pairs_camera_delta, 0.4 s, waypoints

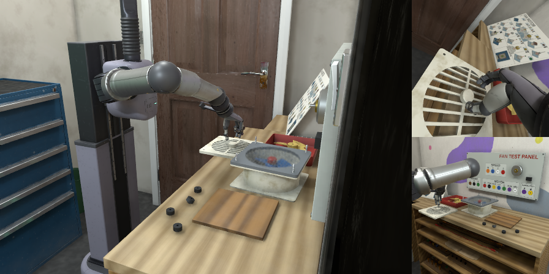R 105 -3 1264, 0 95 33, 80 -19 57, 45, tips 13 13 104, 20 69 105, 5 71 105, -8 34 55. Base. Camera 463, 0 -94 -33

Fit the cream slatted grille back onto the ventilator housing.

position x=+0 y=+6 z=+1 grip=+5 thumb thumb_x=+0 thumb_y=-5 thumb_z=+0 index index_x=+0 index_y=+1 index_z=+0 middle middle_x=+0 middle_y=-1 middle_z=+0 ring ring_x=+0 ring_y=+0 ring_z=+1 | base forward=+0 left=+0 turn_left=+0.0
